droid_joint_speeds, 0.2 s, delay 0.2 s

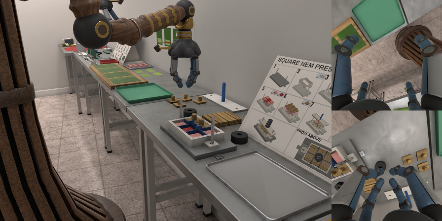R joints 56 4 -63 101 3 -103 -1, 547 -215 138, -1 -2 -100, 99 13 -1, 28, tips 0 -24 179, 24 0 179, 0 24 179, -24 0 179. L joints 80 53 -111 136 50 -104 148, 425 252 325, 0 0 -100, 0 -100 0, 195, tips 0 110 179, 110 0 179, 0 -110 179, -110 0 179. Torso joints 591. Base. Camera -235 -1057 424, 59 73 -34, 77 -63 -2

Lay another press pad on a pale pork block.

[-0.77, 0.40, 0.12, -0.65, 0.33, 0.44, 0.84, 0.86, 0.000, 0.000, 0.000, 0.000, 0.000, 0.000, 0.000, 0.000, 0.000, 0.000, 0.000, 0.000, 0.00, 0.00, 0.00, 0.00, 0.00, 0.00, 0.00, 0.00, 0.000, 0.000, 0.000, 0.000, 0.000, 0.000, 0.000, 0.000, 0.000, 0.000, 0.000, 0.000, 0.000, 0.000, 0.000, 0.00]
